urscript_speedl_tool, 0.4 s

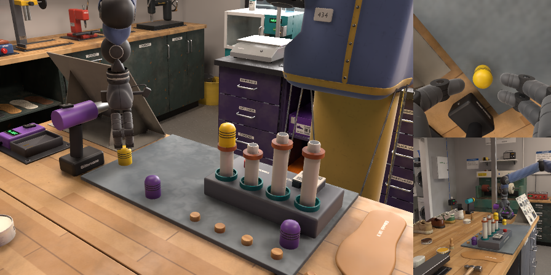R -237 467 1061, 0 100 0, 22 0 -98, 54, tips 0 -39 164, 15 37 165, -15 37 165. Base. Camera 1428, 0 39 92, 100 0 0

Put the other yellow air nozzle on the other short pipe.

speedl(in_tool([0.001, 0.002, 0.111, -0.02, -0.02, 0.00]), a=5)
rq_move(181)
set_thumb([0.000, 0.007, -0.010])
set_index([0.000, -0.005, -0.001])
set_middle([0.000, -0.005, -0.001])
set_base([0.000, 0.000, 0.000])
